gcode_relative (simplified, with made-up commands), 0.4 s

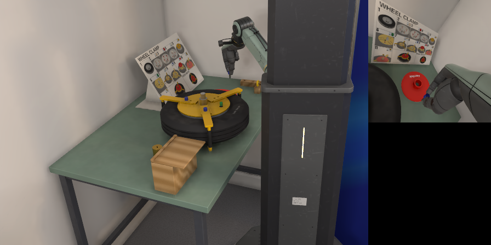R 463 291 938, 1 0 -100, 90 45 1, 1, tips 20 43 148, 21 72 150, 9 54 76, -13 52 67. Base. Camera -1329 93 1647, 86 21 -47, 19 -98 -8

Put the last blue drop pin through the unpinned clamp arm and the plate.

G91 G1 X-92.4 Y15.3 Z-0.1 A0.2 B-0.2 C3.5 S0.0
